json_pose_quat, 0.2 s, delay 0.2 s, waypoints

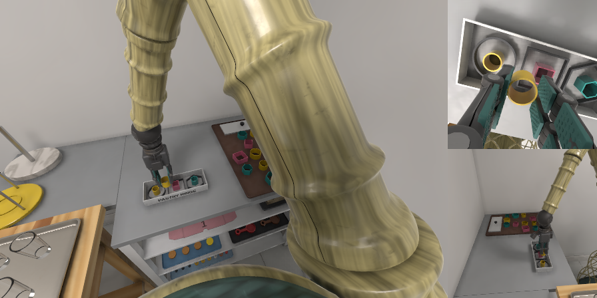R 634 2 936, -2 -1 -100, -10 -100 1, 33. Base. Head -24 41. Camera 128 -34 1478, 69 -31 -66, -41 -91 0
{"arm": {"position": [0.634, 0.002, 0.936], "rotation": [0.006, 0.999, -0.048, -0.009], "gripper": 0.033}, "base": [0.000, 0.000, 0.000], "head": [-0.418, 0.715]}

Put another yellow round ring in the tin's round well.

{"arm": {"position": [0.647, 0.039, 0.929], "rotation": [-0.001, 0.999, -0.052, -0.009], "gripper": 0.029}, "head": [-0.408, 0.715]}
